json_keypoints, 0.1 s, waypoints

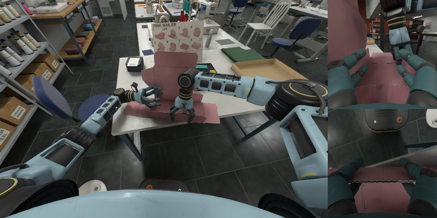R 444 -69 842, -22 1 -97, 6 100 0, 65, tips 19 -42 131, 19 39 131, -19 41 131, -19 -46 132. L 531 53 906, -6 -99 10, -100 6 0, 60, tips 18 38 131, 19 -38 131, -19 -38 131, -19 39 131. Base. Head 3 53. Camera 127 5 1333, 60 3 -80, 6 -100 0
{"right": {"points": [470.3, -71.0, 959.2, 441.2, -111.4, 842.1, 446.1, -27.0, 842.3], "thumb": [18.9, -41.6, 131.0], "index": [18.6, 39.1, 130.9], "middle": [-18.6, 40.8, 131.3], "ring": [-18.6, -45.7, 131.5]}, "left": {"points": [538.5, 172.1, 893.6, 491.2, 55.4, 905.7, 571.3, 50.5, 905.6], "thumb": [18.4, 38.2, 131.1], "index": [18.6, -38.3, 131.1], "middle": [-18.6, -37.7, 131.0], "ring": [-18.6, 38.9, 131.0]}, "base": [0.0, 0.0, 0.000], "head": [0.056, 0.924]}

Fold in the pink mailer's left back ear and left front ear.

{"right": {"points": [490.4, -92.4, 1013.1, 450.2, -139.0, 895.1, 470.6, -25.9, 899.5], "thumb": [18.2, -55.9, 129.1], "index": [18.6, 52.2, 128.9], "middle": [-18.6, 49.1, 130.7], "ring": [-18.6, -50.8, 130.4]}, "left": {"points": [538.6, 171.8, 889.9, 491.4, 55.2, 902.2, 571.0, 50.2, 902.1], "thumb": [18.5, 36.6, 131.1], "index": [18.6, -38.0, 131.2], "middle": [-18.6, -37.7, 131.2], "ring": [-18.6, 39.1, 130.9]}, "base": [0.0, 0.2, 0.000], "head": [0.057, 0.921]}
